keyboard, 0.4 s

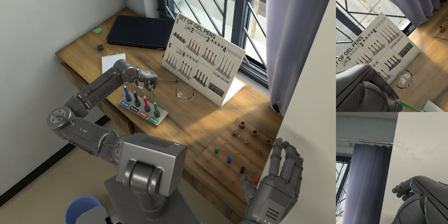R 123 525 248, 10 42 90, 57 -76 29, 81, tips 13 -10 103, 18 89 104, 3 90 105, -11 90 102, -24 88 86. L -154 1066 871, 0 100 0, -79 0 -61, 0, tips 13 -30 104, 14 -45 106, 5 -36 61, -8 -34 54, -18 -33 49. Base. Camera 2165, -7 82 57, 100 8 0

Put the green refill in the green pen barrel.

L> f59 w1
